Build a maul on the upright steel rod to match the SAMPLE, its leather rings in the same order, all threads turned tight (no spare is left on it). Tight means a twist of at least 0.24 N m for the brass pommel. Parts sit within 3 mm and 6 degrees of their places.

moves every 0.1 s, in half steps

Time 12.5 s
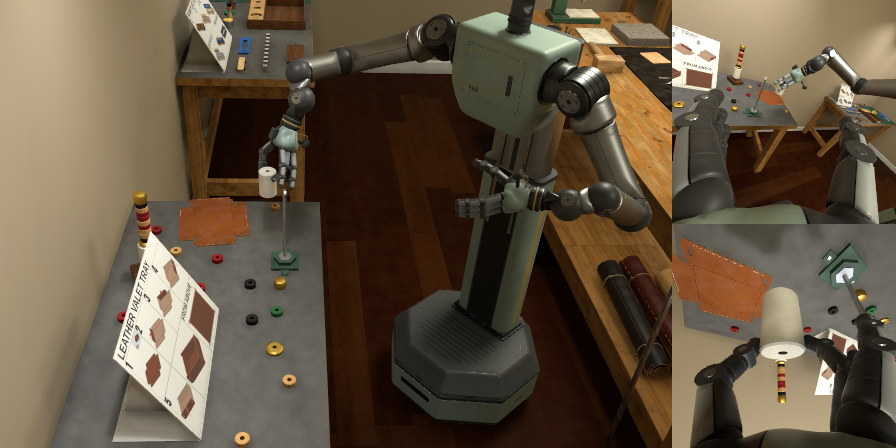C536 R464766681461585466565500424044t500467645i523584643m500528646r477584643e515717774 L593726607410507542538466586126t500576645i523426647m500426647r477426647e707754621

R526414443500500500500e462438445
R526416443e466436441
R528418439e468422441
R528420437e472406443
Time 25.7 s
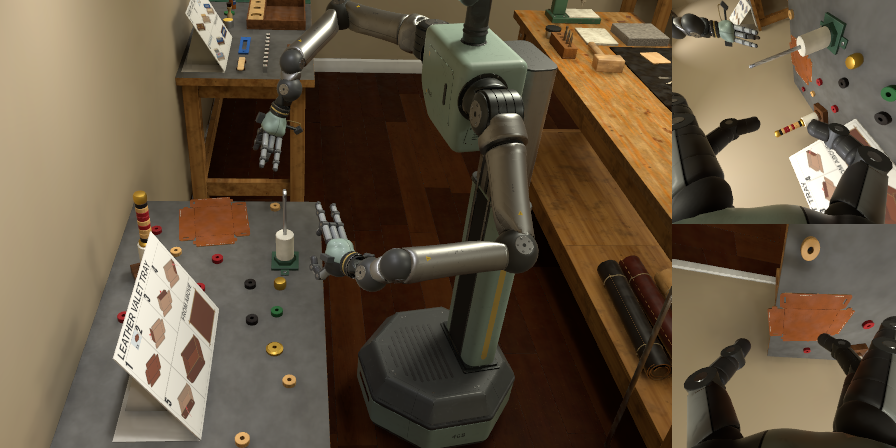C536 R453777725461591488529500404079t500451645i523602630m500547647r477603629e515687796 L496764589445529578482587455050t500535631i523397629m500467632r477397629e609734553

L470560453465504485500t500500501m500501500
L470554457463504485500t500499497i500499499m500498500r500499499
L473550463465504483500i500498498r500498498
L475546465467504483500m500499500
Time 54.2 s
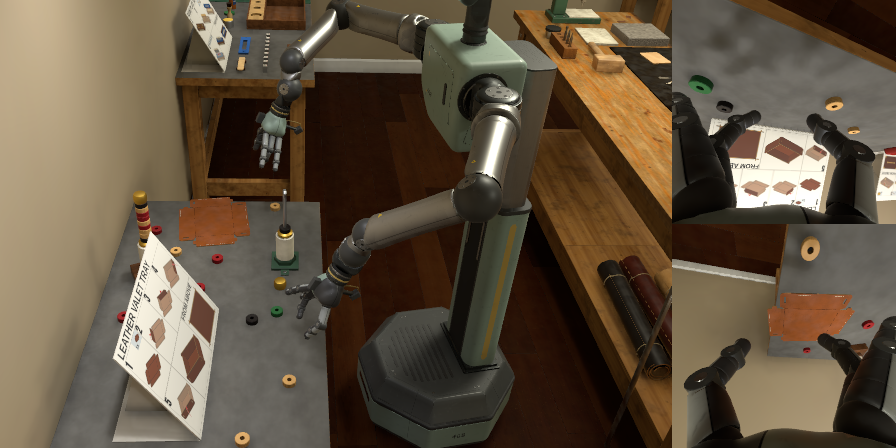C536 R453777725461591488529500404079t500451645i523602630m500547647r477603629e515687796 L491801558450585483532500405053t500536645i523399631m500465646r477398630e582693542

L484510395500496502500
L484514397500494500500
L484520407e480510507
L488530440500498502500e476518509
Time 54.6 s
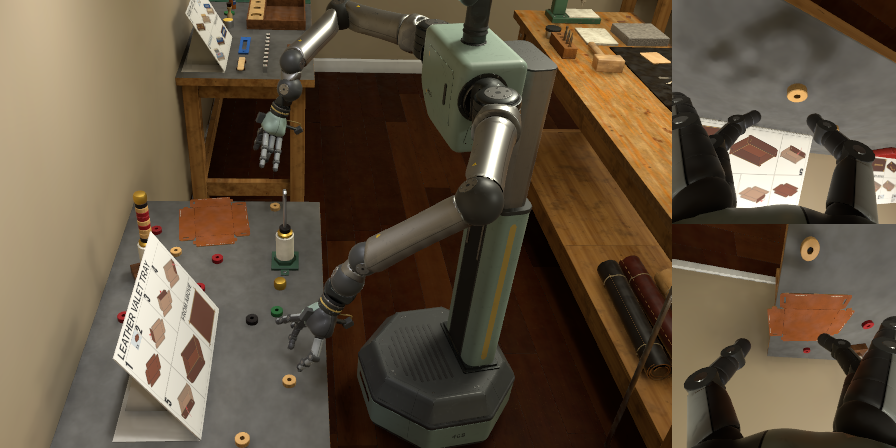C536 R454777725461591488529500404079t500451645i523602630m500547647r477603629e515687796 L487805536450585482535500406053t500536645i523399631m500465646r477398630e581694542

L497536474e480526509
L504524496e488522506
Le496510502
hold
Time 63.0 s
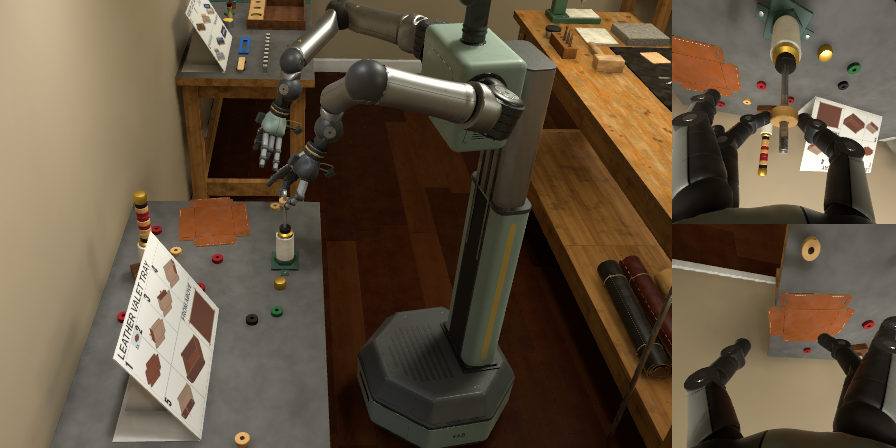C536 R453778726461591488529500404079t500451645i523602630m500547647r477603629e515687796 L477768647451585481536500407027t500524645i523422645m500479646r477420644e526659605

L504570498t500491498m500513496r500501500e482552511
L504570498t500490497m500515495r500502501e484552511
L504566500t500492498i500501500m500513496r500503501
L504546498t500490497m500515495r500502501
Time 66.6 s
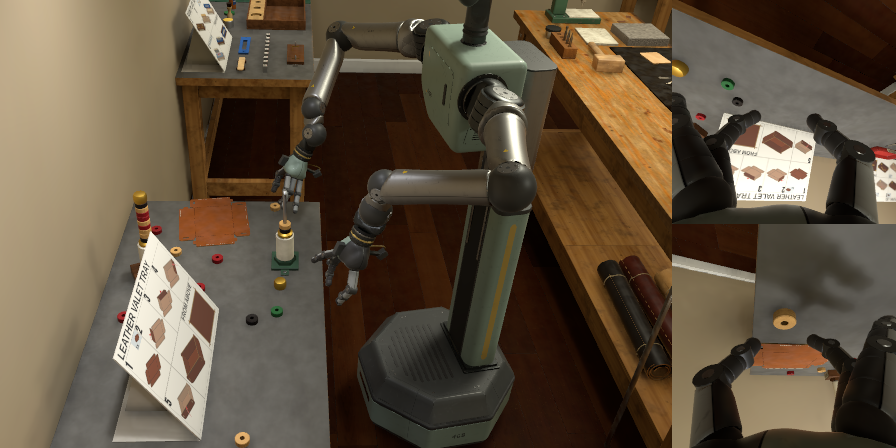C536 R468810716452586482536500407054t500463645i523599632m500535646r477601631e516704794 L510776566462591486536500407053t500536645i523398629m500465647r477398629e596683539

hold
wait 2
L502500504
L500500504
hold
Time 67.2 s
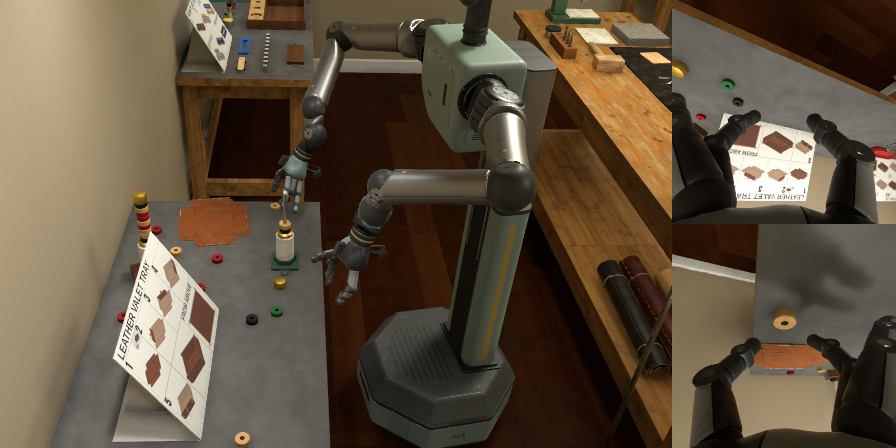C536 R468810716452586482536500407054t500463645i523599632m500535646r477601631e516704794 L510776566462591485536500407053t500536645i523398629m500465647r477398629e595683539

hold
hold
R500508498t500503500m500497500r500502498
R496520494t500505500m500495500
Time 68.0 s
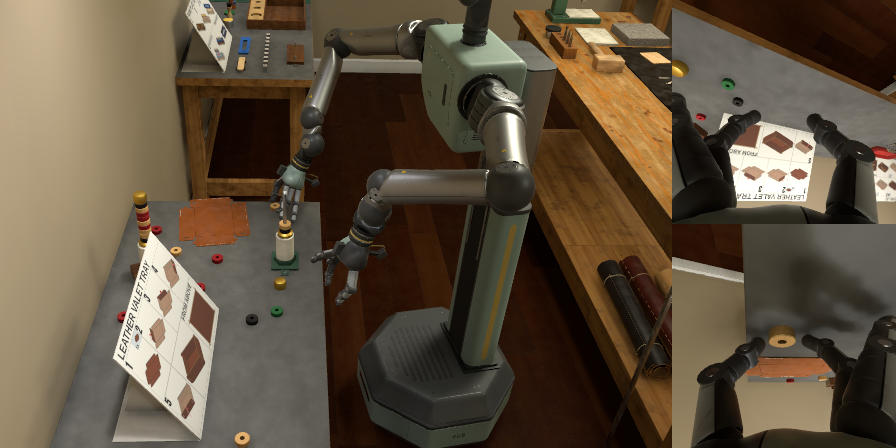C536 R467818715452586482535500406040t500470645i523599632m500528646r477600631e515709790 L510776566462591485536500407053t500536645i523398629m500465647r477398629e595683539

R502508500500498500500t500505500m500495500
R502502500500496500500t500505500m500495500
Rt500505500m500495500
R502500502498498500500t500505500m500496500
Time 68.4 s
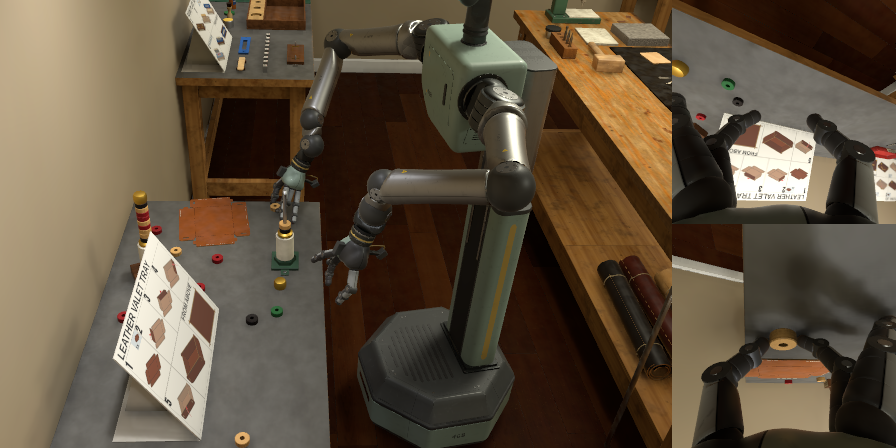C536 R467819715453586481537500407031t500474645i523599632m500523647r477600631e515710790 L510776566462591485536500407053t500536645i523398629m500465647r477398629e595683539

R502500502498496500500t500501500m500499500
R502496502t500506498i500502498m500491497r500501499
R502476502500500500500t500512496i500499501m500482493r500498501e496484500
R500452498500504500500t500514495i500496504m500479492r500495504
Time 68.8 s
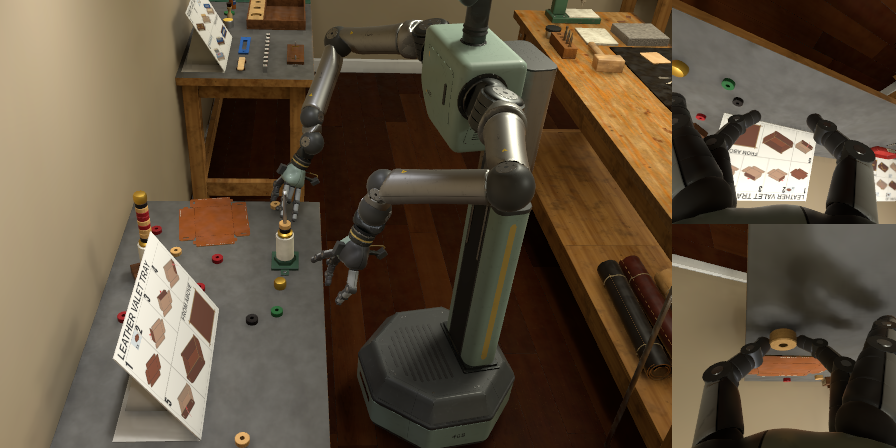C536 R467815715453586480538500408028t500476645i523598633m500521646r477597634e515708791 L510776566462591485536500407053t500536645i523398629m500465647r477398629e595683539

R497428486t500508497i500494505m500488496r500494505
R497414474500504500500t500506498i500493505m500491497r500495503
R495408462t500507498i500494504m500489497r500497502
R492412452t500509498i500495503m500487496r500498502e469460467
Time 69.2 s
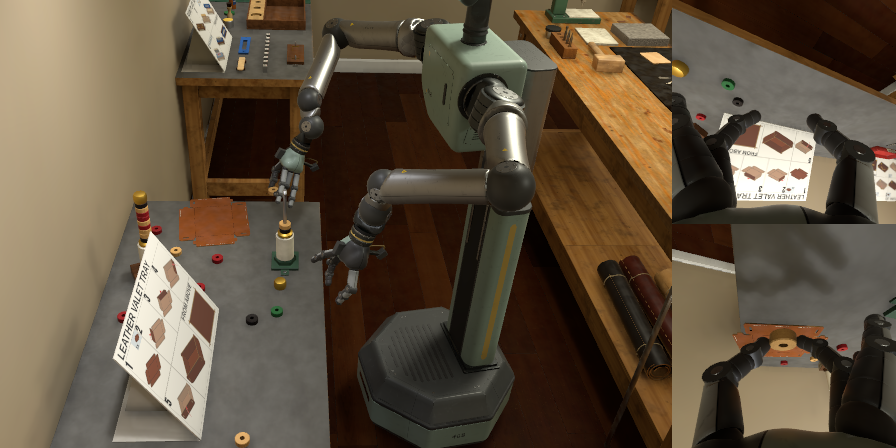C536 R466797708452586481536499407028t500475644i523590639m500521646r477590639e513701790 L510776566462591485536500407053t500536645i523398629m500465647r477398629e595683539

R490414450t500510497i500495503m500484495r500495503
R492412448t500512496i500494503m500482493r500497502
R492412450500502500500t500514496i500494503m500480493r500499500
R492414452t500515495i500495503m500478491
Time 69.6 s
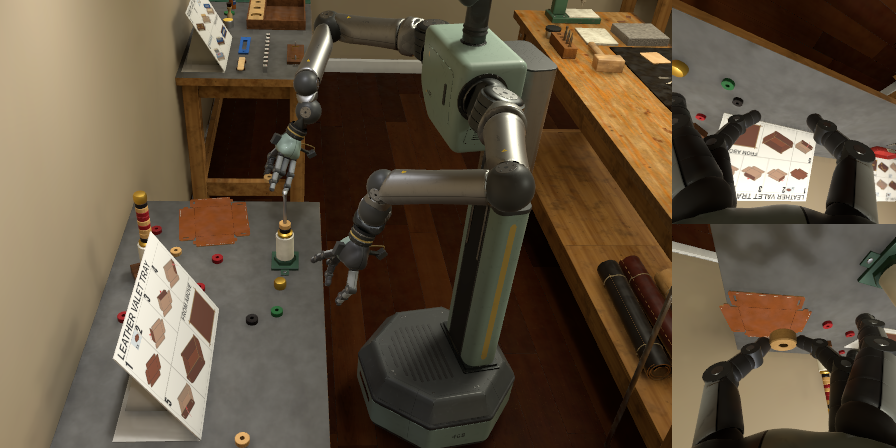C536 R463779697452586481536499407027t500476644i523584642m500521646r477584643e506693782 L510777566462591485536500407053t500536645i523398629m500465647r477398629e595683539

R492414452i500495503
R492414450e474450447
R492414450i500498501e476446443
R492412450t500510497m500485495
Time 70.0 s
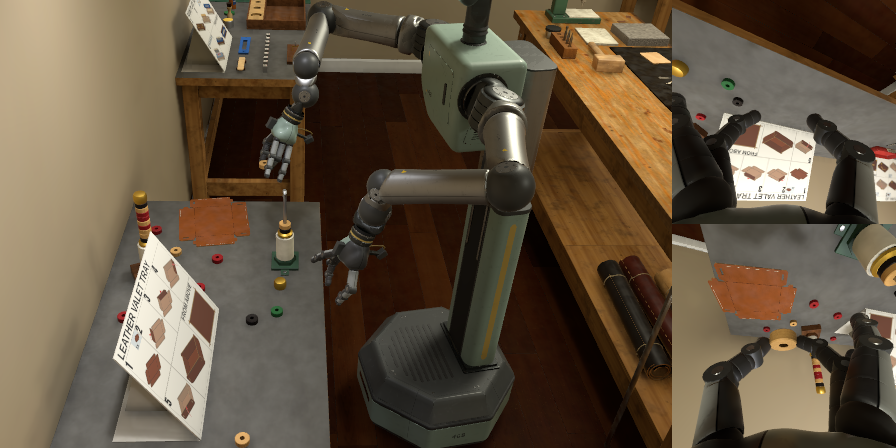C536 R461760686452586481536500407027t500476644i523580645m500521646r477584643e501682772 L510777566462591485536500407053t500536645i523398629m500465647r477398629e595683539

R494416452t500506499m500491498e488440446
R494416454500502500500r500505497e494418440
R495432464m500490497e502418452
R497454476t500506498
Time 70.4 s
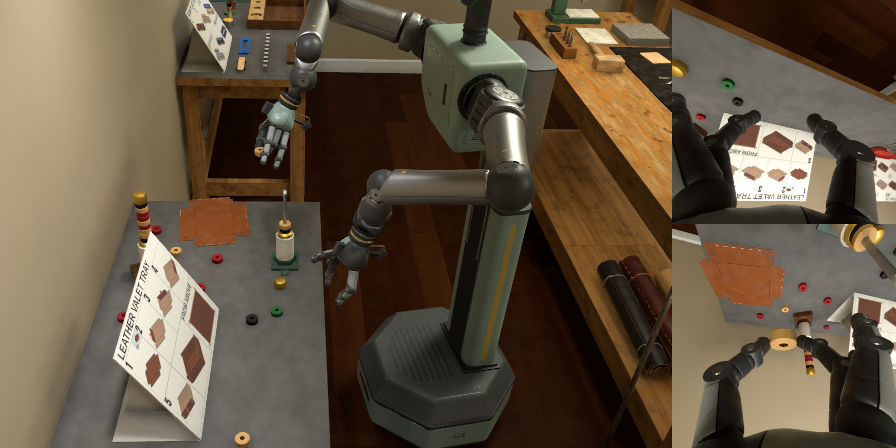C536 R459744676452586482535500406029t500475645i523580645m500522646r477587641e500666761 L510777566462591485536500407053t500536645i523398629m500465647r477398629e595683539

R500478490
R500492500
hold
hold
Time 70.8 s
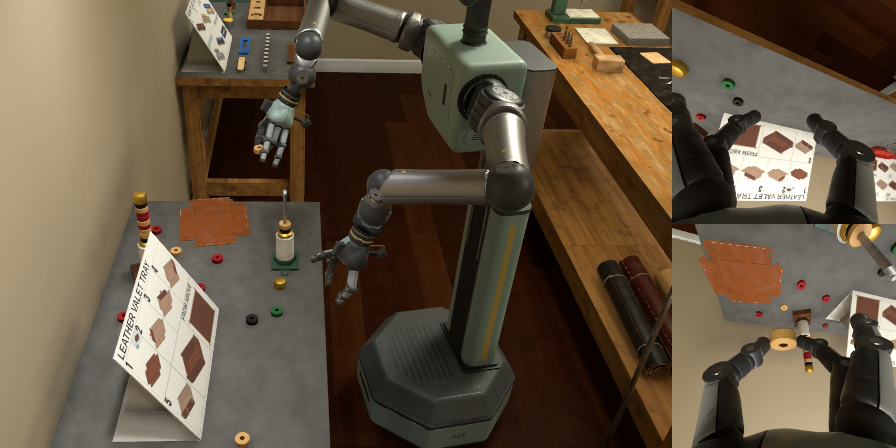C536 R459743675452586482535500406029t500475645i523580645m500521646r477588641e500664759 L510776566462591485536500407053t500536645i523398629m500465647r477398629e595683539

hold
B499496505
R502498502 B498488515
B497480526
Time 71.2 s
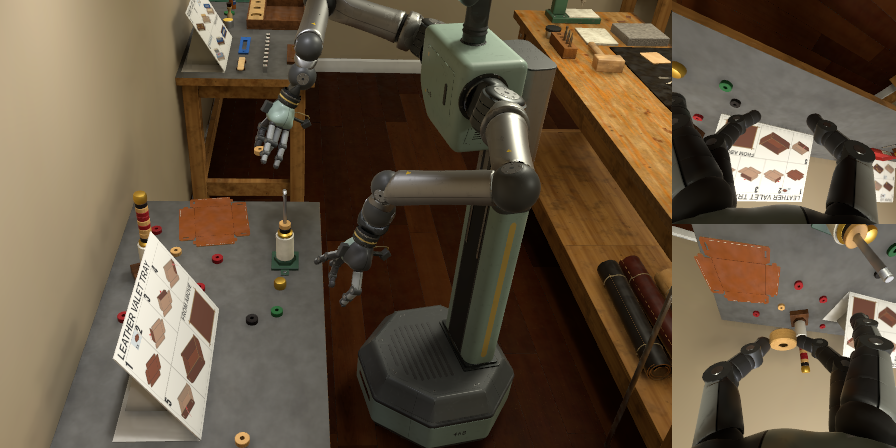C536 R459743673453586481538500407029t500475645i523580645m500521646r477588641e499664759 L513777565463591485539500408053t500536645i523398629m500465647r477398629e598683541

B497472535
B496464544
B495457554
B495453561
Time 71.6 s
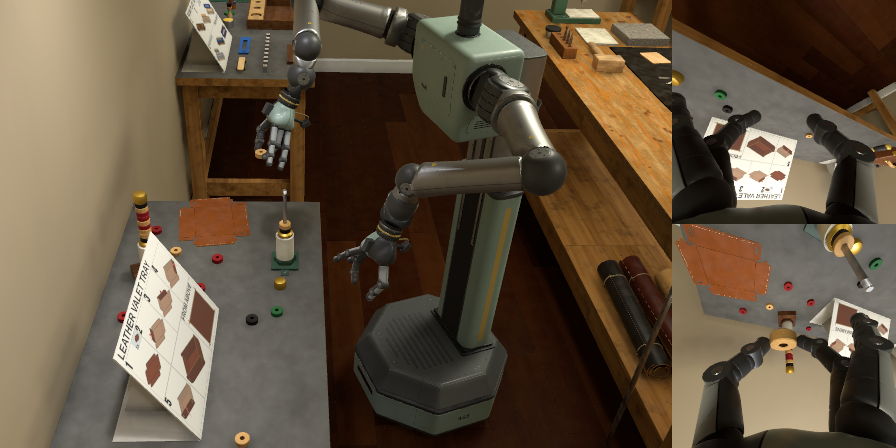C536 R461743669456586474551500414029t500475645i523580645m500521646r477588641e489664759 L530776570465591479552500414053t500536645i523398629m500465647r477398629e615683555

B495448567
B495443573
B495440576
B495438579
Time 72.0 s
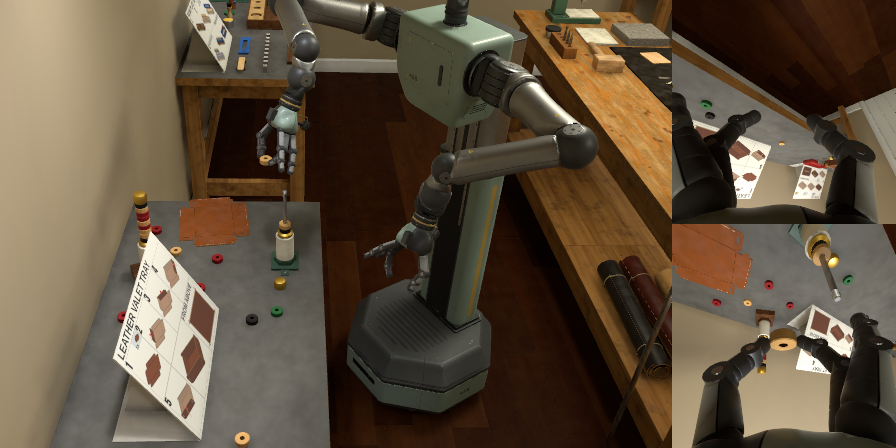C536 R465743660463586465569500427029t500475645i523580645m500521646r477588641e472664755 L554777579471591472570500428053t500536645i523398629m500465647r477398629e640683583

B495438579
B495439578
B495442575
L502500500 B495443573
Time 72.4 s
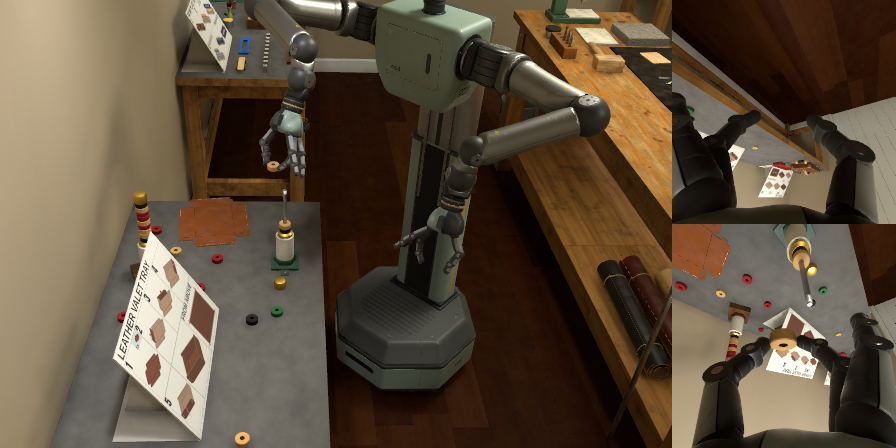C536 R470743653472586457584500445029t500475645i523580645m500521646r477588641e456664746 L576776595478591466585500447053t500536645i523398629m500465647r477398629e659683620

B496448567
B496452562
B496458554
B496465545
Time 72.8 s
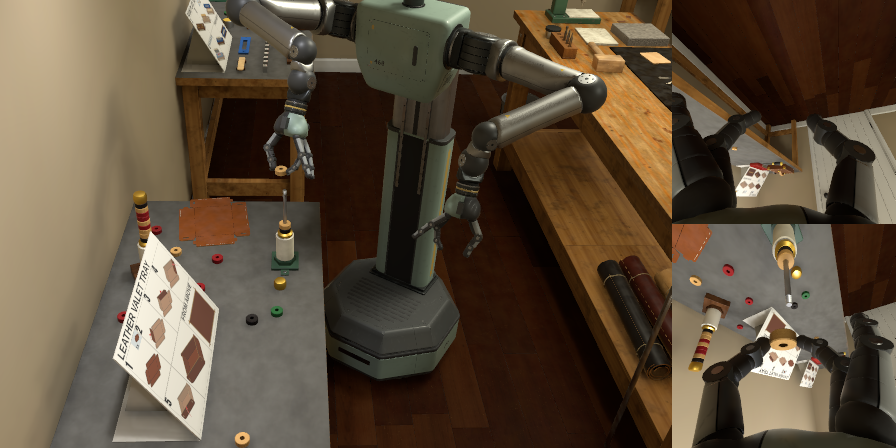C536 R475743648481586453592500461029t500475645i523580645m500521646r477588641e444664736 L590776610485591462593500462053t500536645i523398629m500465647r477398629e668683651

B496471537
B497479527
B498488516
hold
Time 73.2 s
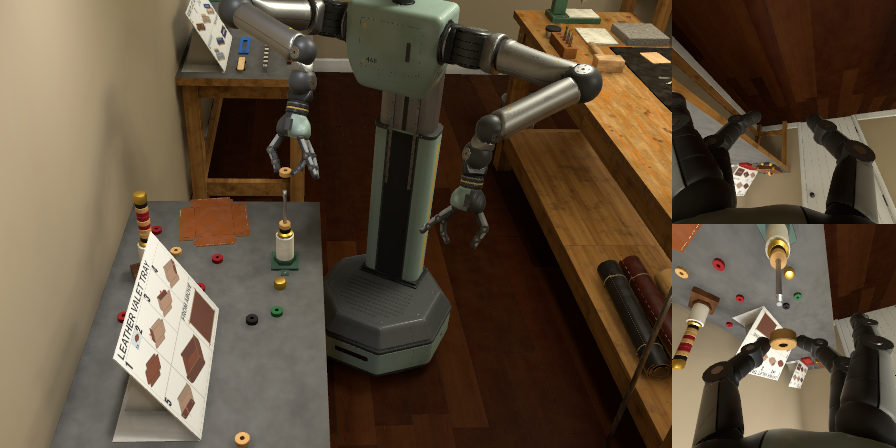C536 R478743647484586451595499468029t500475645i523580645m500521646r477588641e439664731 L595776617488591461595500469053t500536645i523398629m500465647r477398629e670683666

hold
R504500502 B500500500
R504508504
R502516508
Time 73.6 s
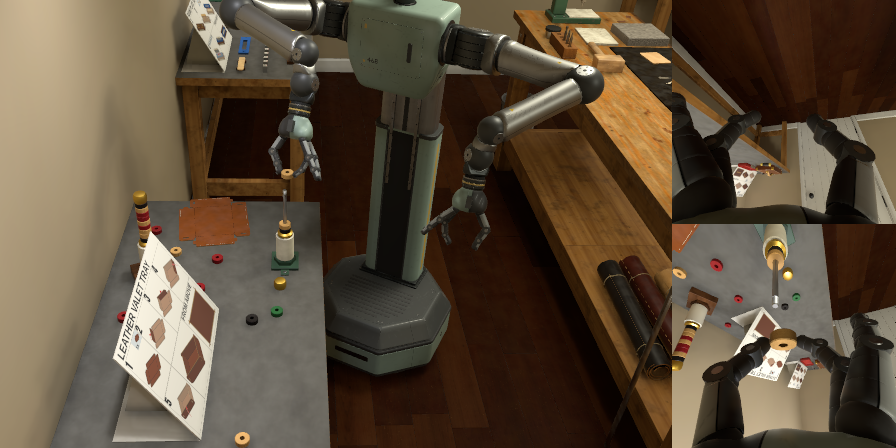C536 R479744646484586452595500468029t500475645i523580645m500521646r477588641e439665731 L596777617487591461595500469053t500536645i523398629m500465647r477398629e670683666

R498522508
R498526504
R500520502
R502512502
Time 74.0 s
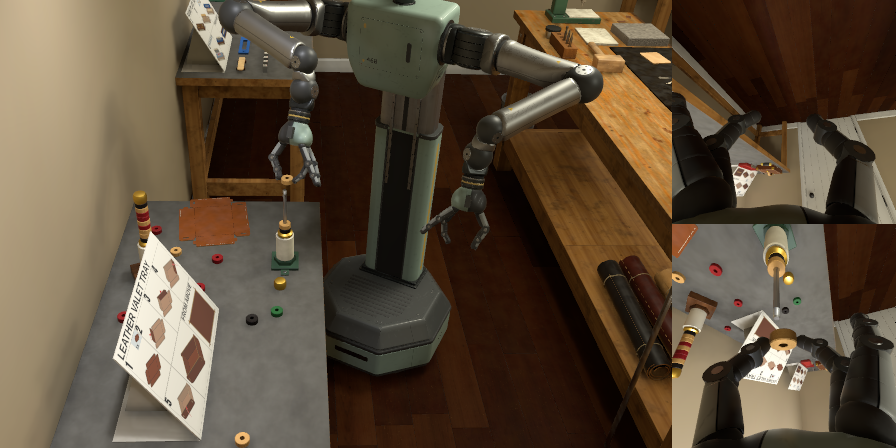C536 R479749647484586452595500468029t500475645i523580645m500521646r477588641e439668730 L595776617487591461595500469053t500536645i523398629m500465647r477398629e670683666

R500508504
R498506504
R498504504
hold
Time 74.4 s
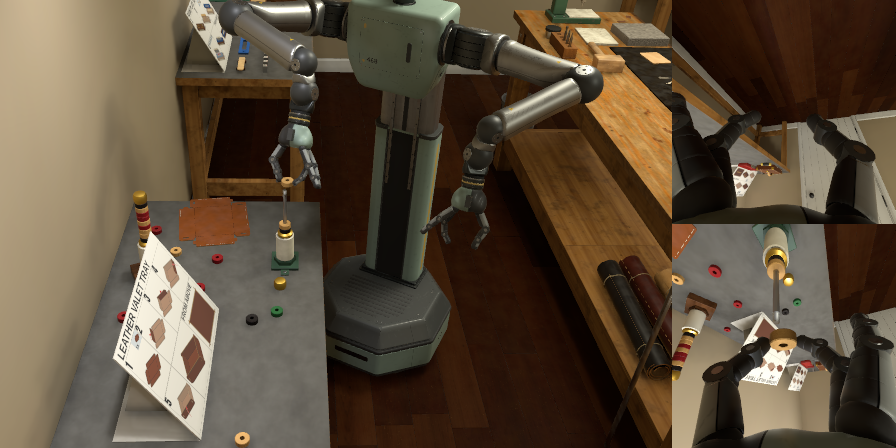C536 R479750647484586452595500468029t500475645i523580645m500521646r477588641e439669730 L595776617487591461595500469053t500536645i523398629m500465647r477398629e670683666

hold
hold
R492510504
R486520507
R488520506
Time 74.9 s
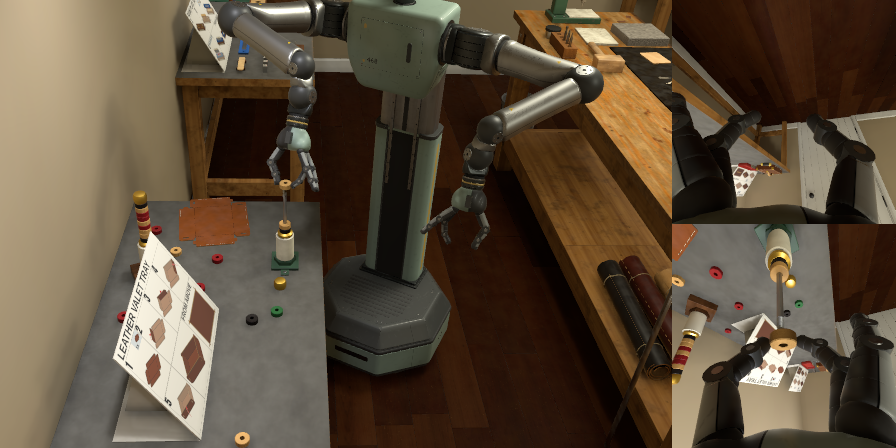C536 R478753647484586452595500468029t500475645i523580645m500521646r477588641e438670731 L595776617487591461595500469053t500536645i523398629m500465647r477398629e670683666

R494514506
R498510504
R500508504
R500508502
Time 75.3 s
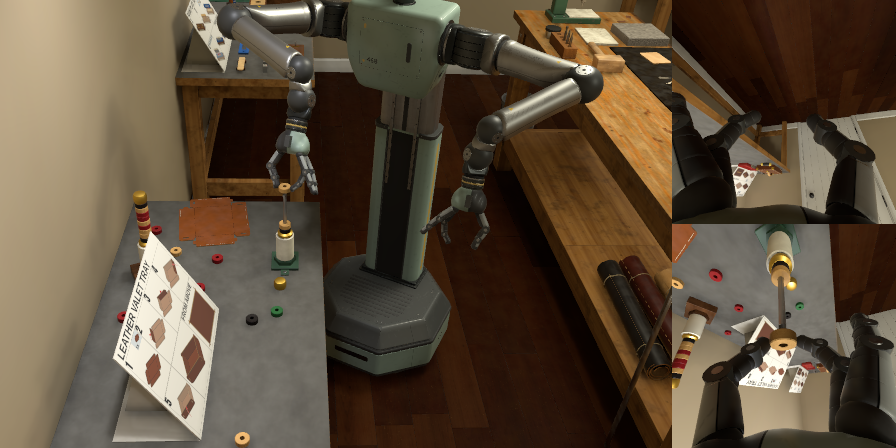C536 R477756647484586452595500468029t500475645i523580645m500521646r477588641e438672731 L595776617487591461595500469053t500536645i523398629m500465647r477398629e670683666

R498506502
R498502504
hold
hold
hold
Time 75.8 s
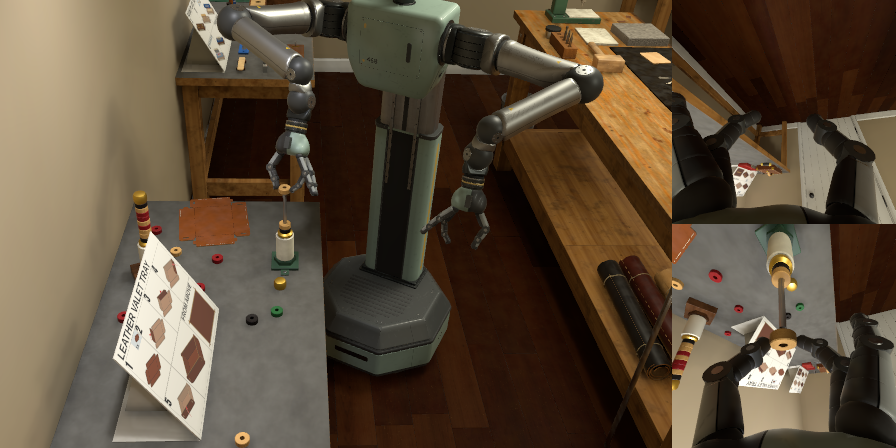C536 R477757647484586452595500468029t500475645i523580645m500521646r477588641e438673731 L595776617487591461595500469053t500536645i523398629m500465647r477398629e670683666

R500520502
R498542502
R498564502e504530490
R498578502
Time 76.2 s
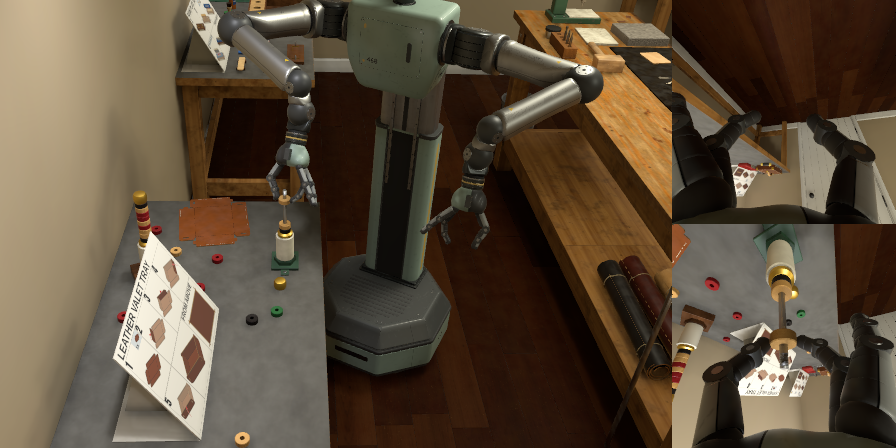C536 R477768647484586452595500468029t500475645i523580645m500521646r477588641e438677730 L595776617487591461595500469053t500536645i523398629m500465647r477398629e670683666

R500586502
R500582504t500507498m500489496
R498558504t500506498m500490497
R498530504
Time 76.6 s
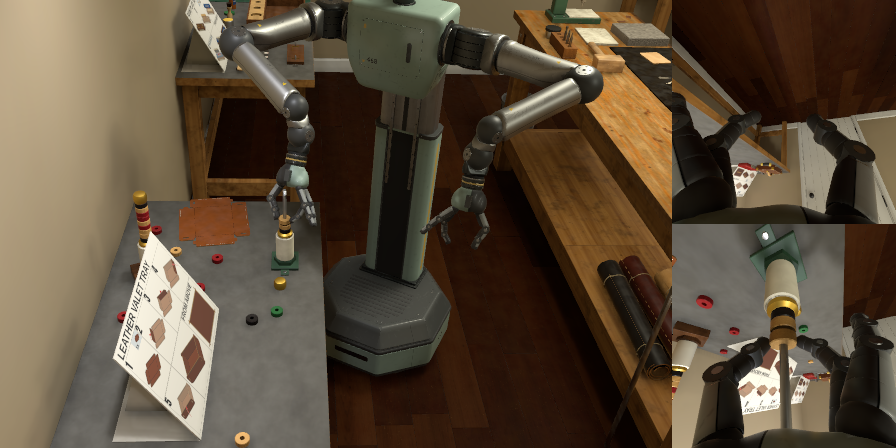C536 R477783647484586452595500468028t500475645i523580645m500521646r477588641e438687728 L595776617487591461595500469053t500536645i523398629m500465647r477398629e670683666

R500510502
hold
Rt500508498m500488496
Rt500510497m500486495
Rt500508498m500488497
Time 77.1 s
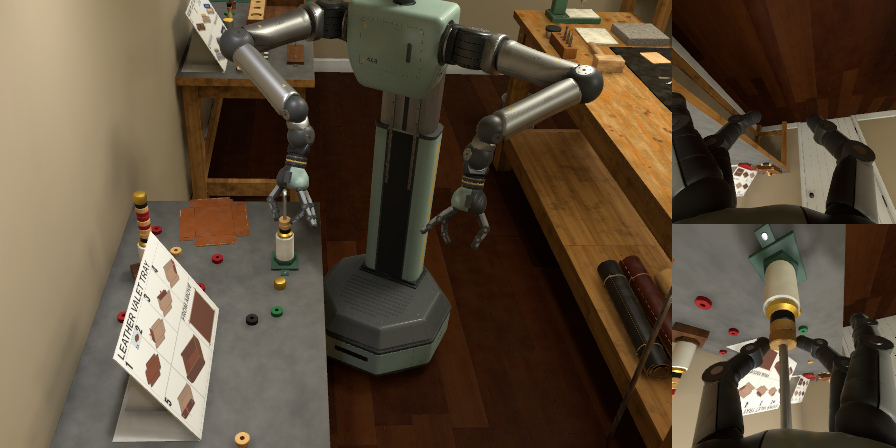C536 R477783647484586451595500468028t500475644i523580645m500521646r477588641e439688728 L595776617487591461595500469053t500536645i523398629m500465647r477398629e670683666

R498502504500498500500t500503499m500496499
R498502504500496500500t500499500m500501500
Rm500501500
R500500506502498500500t500499500m500501500
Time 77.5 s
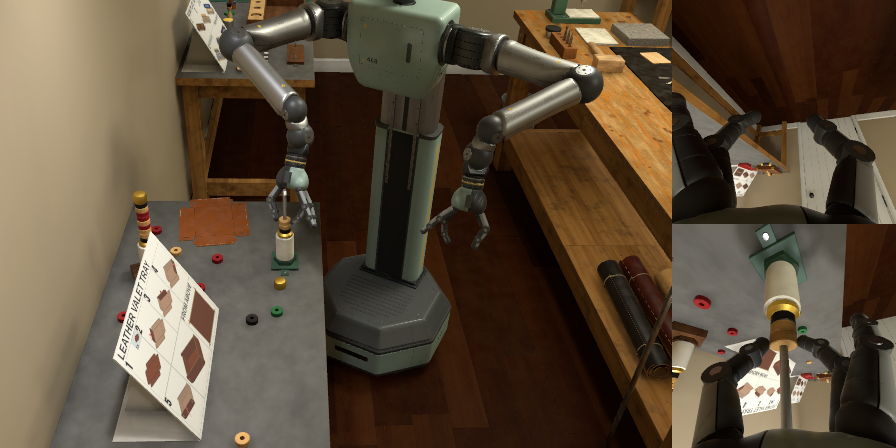C536 R477784648485586451595500470031t500474644i523580645m500523646r477588641e438688729 L595776617487591461595500469053t500536645i523398629m500465647r477398629e670683666

R507494522t500498500m500501500
R512490542500500500500t500496500m500503500e490490508
R506488564498504500500t500493500i500508496m500507500r500505497e485488521
R495488576498508500500t500490500i500513492m500511500r500506496
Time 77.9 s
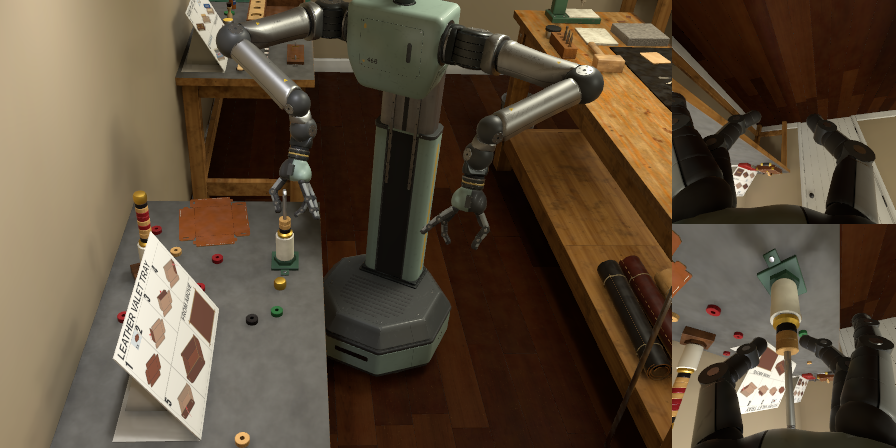C536 R479782658484586451595500468040t500470645i523584643m500527646r477590640e436686731 L595776617487591461595500469053t500536645i523398629m500465647r477398629e670683666

R459502568500512500500t500493500i500513492r500511492
R420516553500518500500i500510493
R404522544500520500500i500510492r500504496
R404522544500520502500i500508493r500504497e468504561
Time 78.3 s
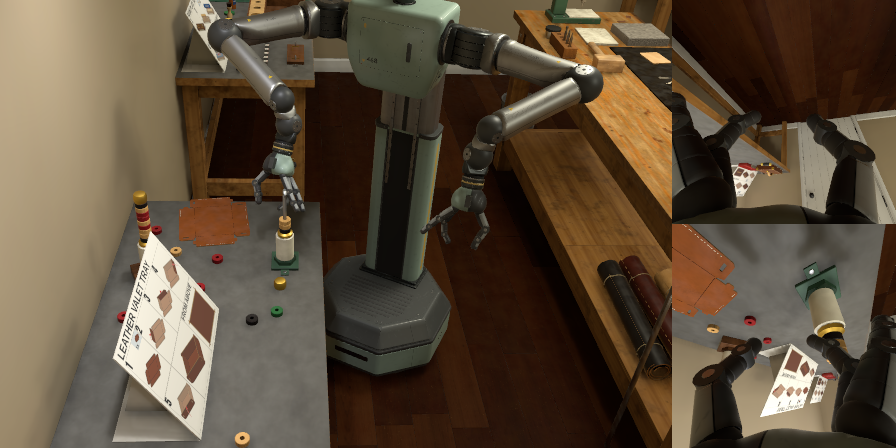C536 R462785669477586454590500456052t500464645i523597633m500534646r477596635e428688744 L595776617487591461595500469053t500536645i523398629m500465647r477398629e670683666

R404520544498520502500i500506495r500504497e468500563
R404518542498520500500i500504497
R402520542500520500500r500504496
R401522540500520502500r500503497
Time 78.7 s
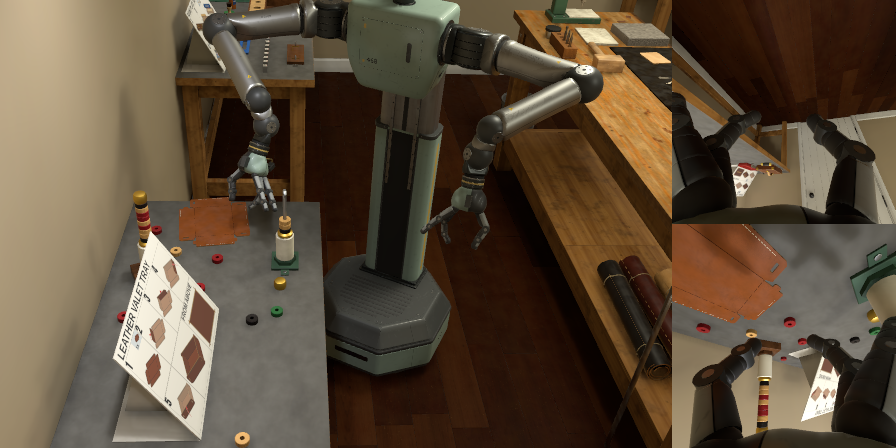C536 R441790678470585458582500443053t500464645i523603629m500535646r477600631e422689759 L595776617487591461595500469053t500536645i523398629m500465647r477398629e670683666

R399522534498522502500e488506549
R399522528498522500500r500502498e492504540
R401520520498520500500e493504530
R401522518498518500500
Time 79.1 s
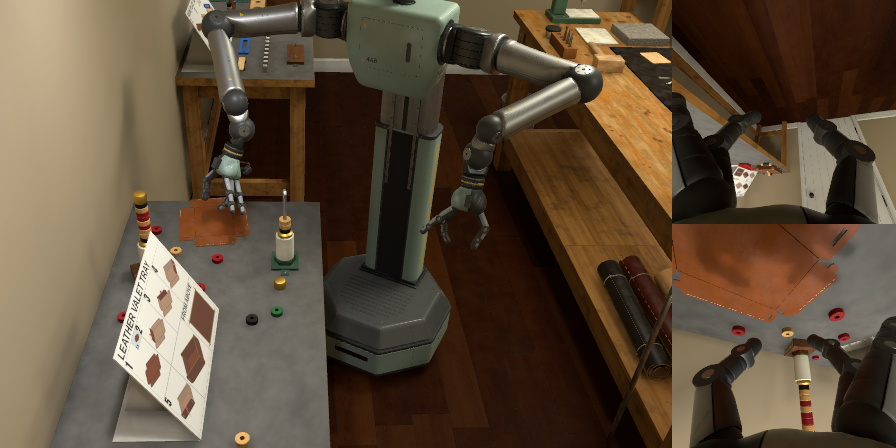C536 R418795683463585462572500431053t500464645i523603629m500535646r477602629e420690769 L595776617488591461595500469053t500536645i523398629m500465647r477398629e670683666

R398522508498520502500
R396522502498520502500
R398522494498520500500
R399522488498520500500e509514464
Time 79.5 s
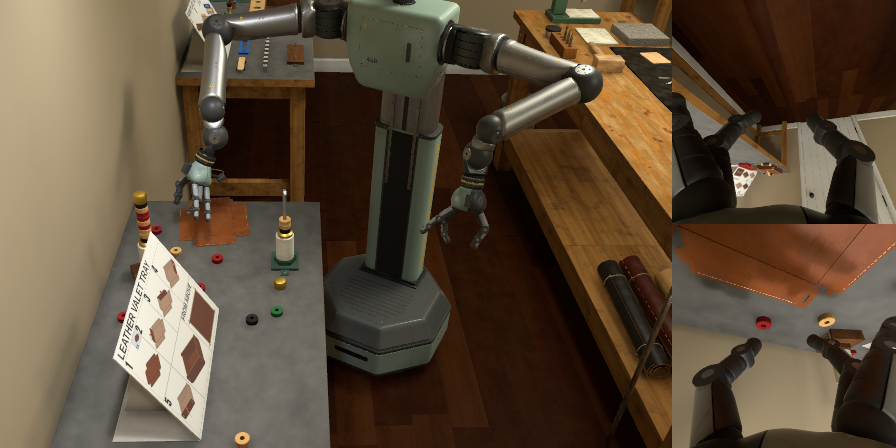C536 R395801683457584467561500420053t500464645i523603629m500535646r477602629e420693769 L595776617487591461595500469053t500536645i523398629m500465647r477398629e670683666

R403528488500520500500
R407532488500518502500
R444538494
R478538499
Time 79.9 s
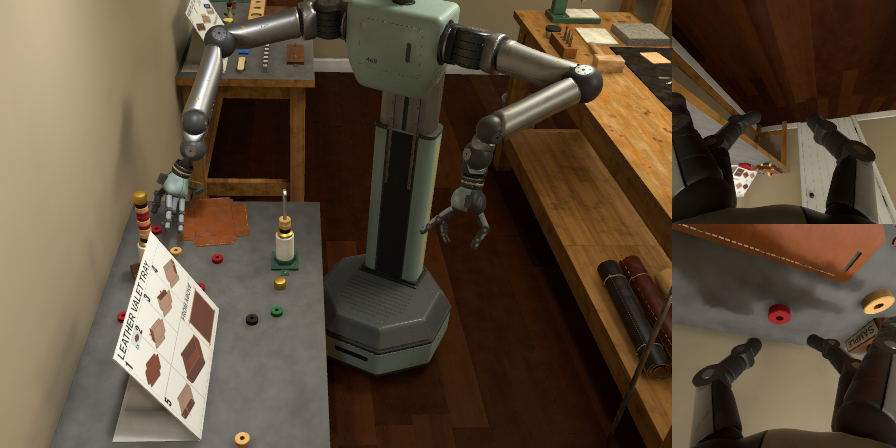C536 R379809681454584472552500415053t500464645i523603629m500535646r477602629e423699760 L595776617488591461595500469053t500536645i523398629m500465647r477398629e670683666

R496522502
R502504502498500500500
hold
hold
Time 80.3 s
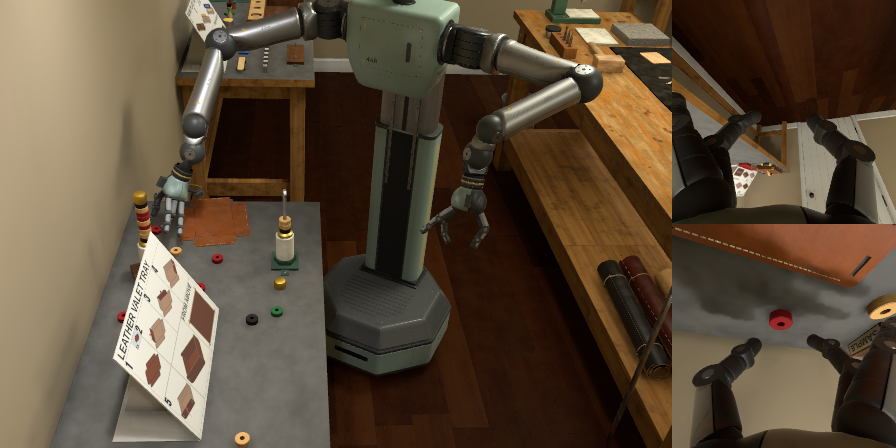C536 R379811681454584471552500415053t500464645i523603629m500535646r477602629e423701760 L595776617487591461595500469053t500536645i523398629m500465647r477398629e670683666

hold
hold
R502500500
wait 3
R498508500t500503500m500497500
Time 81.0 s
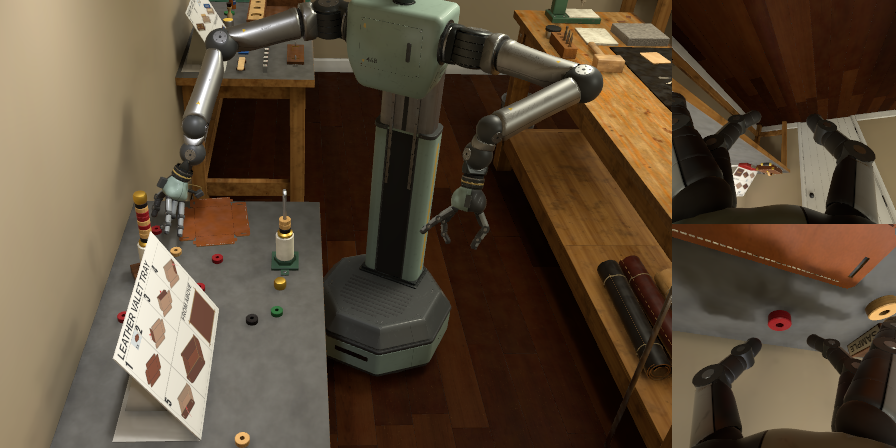C536 R379811681454584471553500415053t500464645i523603629m500535646r477602629e423701759 L595776617488591461595500469053t500536645i523398629m500465647r477398629e670683666

R496518500t500505500m500496500
R494528498
R494532498t500504500m500496500
R498528500t500504500m500496500
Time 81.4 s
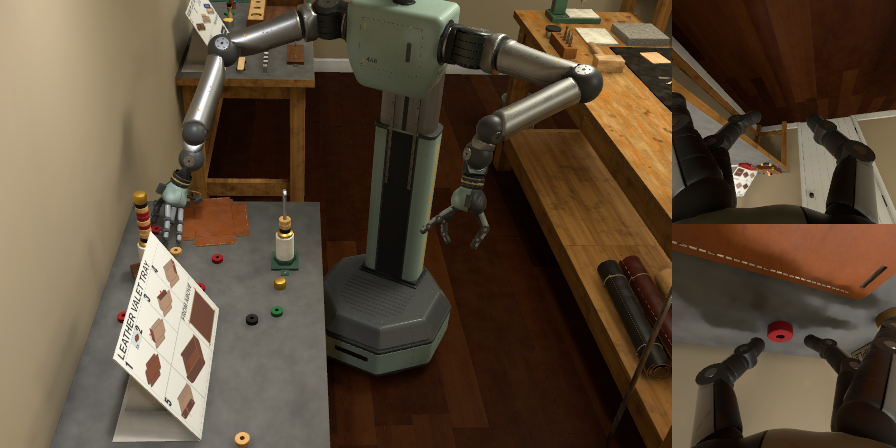C536 R378817680454584472552500415045t500468645i523603629m500531646r477602629e425705756 L595776617488591461595500469053t500536645i523398629m500465647r477398629e670683666

R498516502t500504500m500496500
R500506502t500504500m500496500
R502500502500498500500t500504500m500496500
R502500500500496500500t500504500m500496500
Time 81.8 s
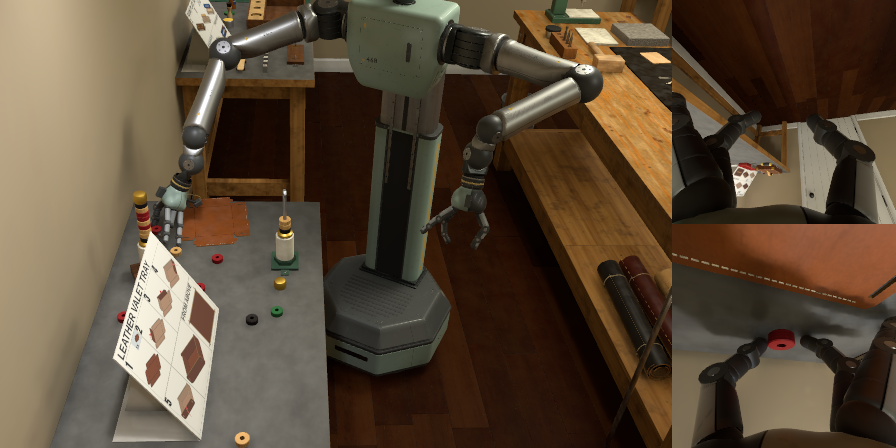C536 R377819680454584471553500415037t500472645i523603629m500526646r477602629e426707756 L595776617487591461595500469053t500536645i523398629m500465647r477398629e670683666

Rt500504500m500496500
R500500502500498500500t500504500m500496500
R500496502t500504500m500496500
R502476502t500504500m500496500e496480500
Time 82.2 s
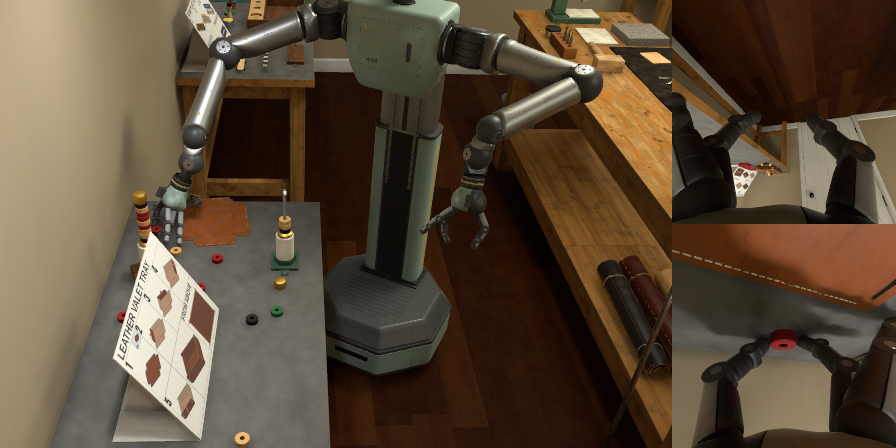C536 R377819680454584471554501416030t500475645i523603629m500522646r477602629e426706756 L595776617487591461595500469053t500536645i523398629m500465647r477398629e670683666

R506448500498502500500t500502499m500496499
R526426497498500500500t500508498i500497502m500487496r500497503
R548418496500496500500t500514495i500494505m500478491r500494505
R566416489500492500500t500515495i500494505m500477491r500494505
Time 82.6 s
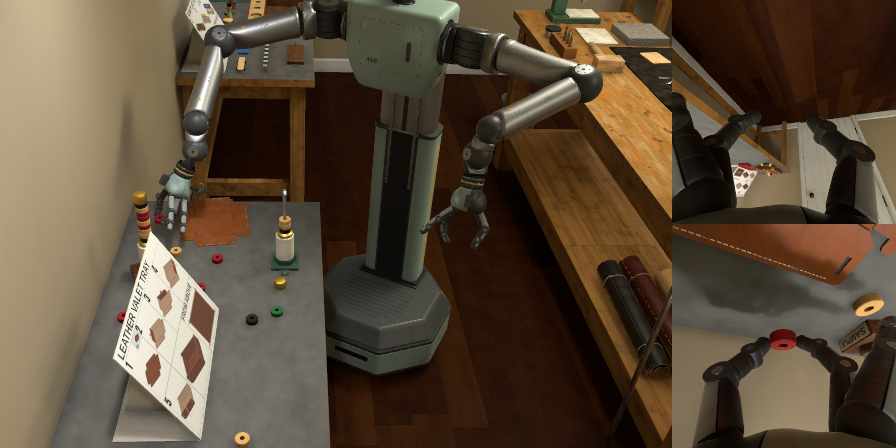C536 R383805679454584470555500417027t500476645i523599632m500520646r477600631e422697761 L595776617488591461595500469053t500536645i523398629m500465647r477398629e670683666

R576420487500490500500t500516494i500494505m500477491r500494505
R578426487502488500500i500494505r500494505e492460508
R578426487502486500500i500493505r500493505e496460502
R578426487502488500500t500516495i500493505r500493504e498468498
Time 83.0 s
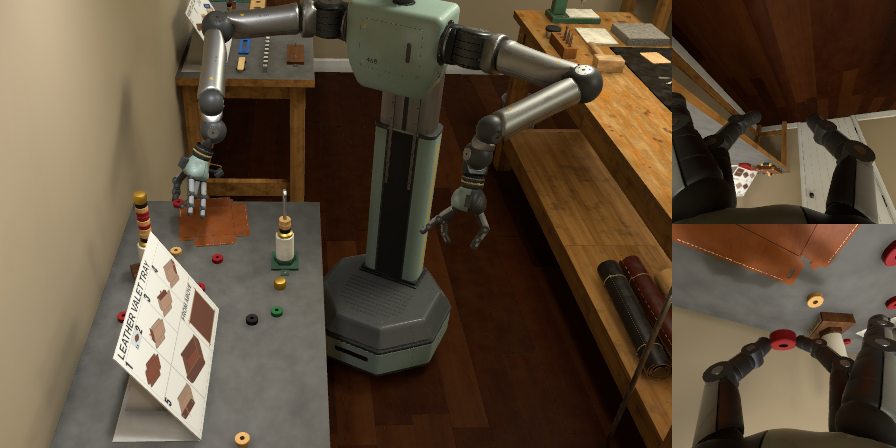C536 R399789676457584466563500422026t500476644i523593637m500520646r477593637e421688765 L595776617488591461595500469053t500536645i523398629m500465647r477398629e670683666

R578426487500488500500i500496503r500493504e500468494
R578426489500488500500i500496502r500493504
R580426487500488500500i500499500r500493504
R581428485500486500500r500493504
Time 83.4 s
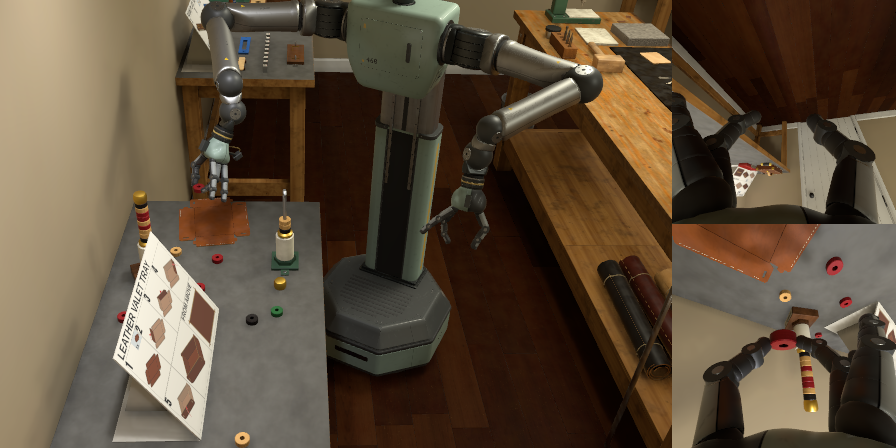C536 R416773672460584462570500428026t500477644i523587641m500520646r477584642e421682765 L595776617488591461595500469053t500536645i523398629m500465647r477398629e670683666

R581432483502486500500i500496502r500494503
R583436479502488498500i500494503e514466459
R587440475500488500500e520462449
R589446471500488500500i500495502e524462445
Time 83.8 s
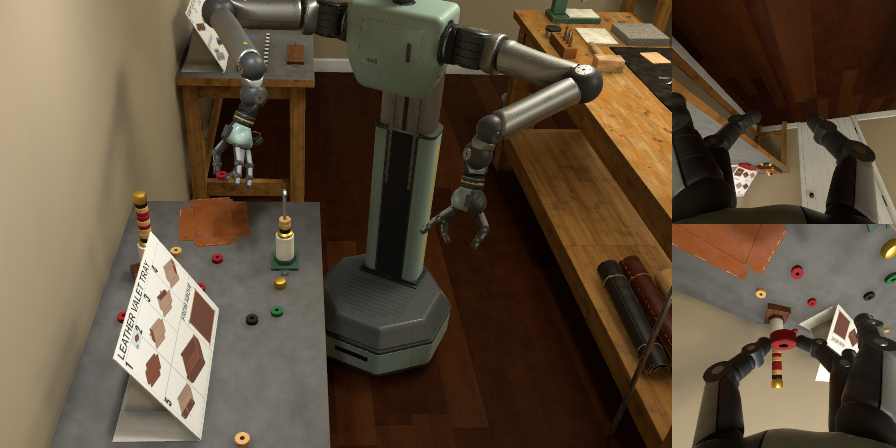C536 R435759667465584458577500436026t500477644i523582643m500520646r477579645e424674757 L595776617488591461595500469053t500536645i523398629m500465647r477398629e670683666

R589454469502488500500i500496502r500499500
R591460464502488500500
R591466460500488500500e543456432
R590470458500486500500e551450432
